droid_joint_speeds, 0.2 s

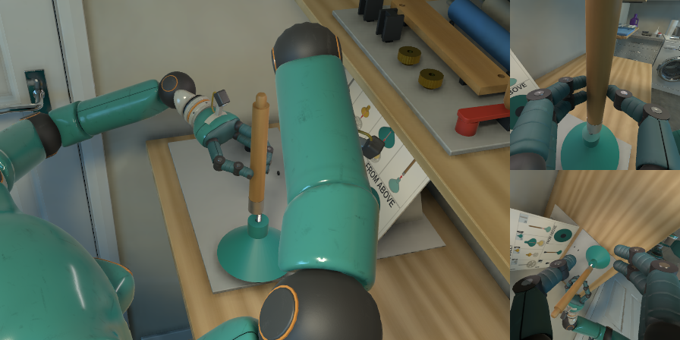R joints -10 146 65 98 129 -84 -144, 417 -162 396, 35 7 -93, -89 -29 -36, 50, tips 0 -34 146, 12 33 147, -12 33 147. L joints 55 56 -22 103 127 -56 37, 488 68 233, 5 -98 -19, -100 -5 0, 21, tips 0 22 144, 12 -16 146, -12 -16 146. Torso joints 453. Base. Camera -92 -597 944, 51 59 -63, 77 -63 3

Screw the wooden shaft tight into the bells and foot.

[0.00, 0.00, 0.00, 0.00, 0.00, 0.00, 0.00, 0.60, 0.000, 0.000, 0.000, 0.000, 0.000, 0.000, 0.000, 0.000, 0.000, 0.07, -0.03, -0.03, -0.06, -0.04, -0.02, -0.02, 0.95, 0.000, 0.000, 0.000, 0.000, 0.000, 0.000, 0.000, 0.000, 0.000, 0.000, 0.000, 0.000, 0.00]
